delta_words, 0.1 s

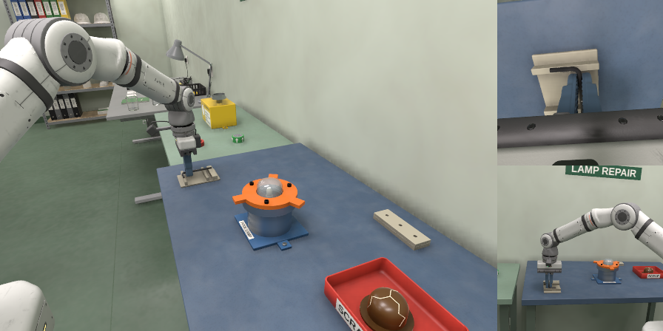R -201 396 818, -1 100 -1, -34 0 94, 5. Camera 419, -2 42 91, 100 4 0

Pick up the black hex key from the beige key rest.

R up 5 tipaway 0 open 1
